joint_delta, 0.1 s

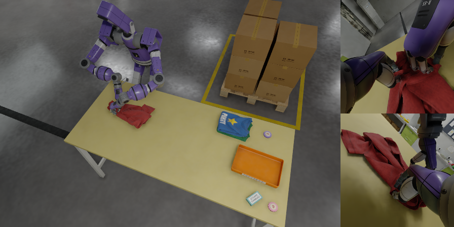R joints 88 26 -92 114 26 -73 70, 441 39 19, 0 0 -100, 91 42 0, 11, tips 16 37 122, 21 62 124, 4 62 124, -12 61 122. L joints 85 32 -68 81 85 -58 -38, 546 52 32, 0 0 -100, -26 97 0, 0, tips 17 -44 120, 21 -60 124, 4 -59 123, -12 -59 122. Torso joints 421. Base. Camera 1372 909 1432, -54 -25 -80, -36 93 -5

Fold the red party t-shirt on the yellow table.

R500500501494502504497501t499498502i500499501m500497501r500496500 L500501500500500500499499t502482492i499516494m500506498r500501500 B500500500
